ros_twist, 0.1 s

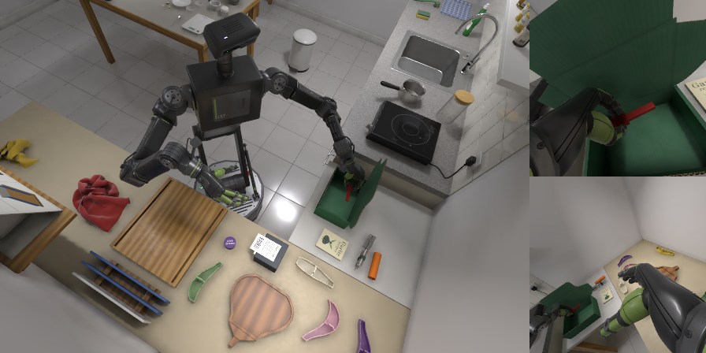R 495 -103 454, 0 88 -48, 99 -5 -9, 96, tips 15 -12 123, 21 106 124, 4 106 125, -13 107 122, -28 104 102. L 519 448 135, 18 -11 -98, -64 -77 -3, 18, tips 16 -31 124, 23 -64 125, 6 -64 124, -10 -43 56, -22 -42 50. Base. Camera 899 -253 1240, -44 26 -86, 37 92 9

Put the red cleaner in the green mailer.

right_twist: {linear: {x: 0.000, y: 0.000, z: 0.000}, angular: {x: 0.00, y: 0.00, z: 0.00}}
right_gripper: {position: 0.096}
right_thumb: {thumb_x: 0.000, thumb_y: 0.000, thumb_z: 0.000}
right_index: {index_x: 0.000, index_y: 0.000, index_z: 0.000}
right_middle: {middle_x: 0.000, middle_y: 0.000, middle_z: 0.000}
right_ring: {ring_x: 0.000, ring_y: 0.000, ring_z: 0.000}
right_little: {little_x: 0.000, little_y: 0.000, little_z: 0.000}
left_twist: {linear: {x: 0.116, y: -0.092, z: -0.052}, angular: {x: 0.00, y: 0.00, z: -0.49}}
left_gripper: {position: 0.003}
left_thumb: {thumb_x: 0.000, thumb_y: 0.000, thumb_z: 0.000}
left_index: {index_x: 0.000, index_y: 0.000, index_z: 0.000}
left_middle: {middle_x: 0.000, middle_y: 0.000, middle_z: 0.000}
left_ring: {ring_x: 0.000, ring_y: 0.000, ring_z: 0.000}
left_little: {little_x: 0.000, little_y: 0.000, little_z: 0.000}
cmd_vel: {linear: {x: 0.000, y: 0.000}, angular: {z: 0.00}}
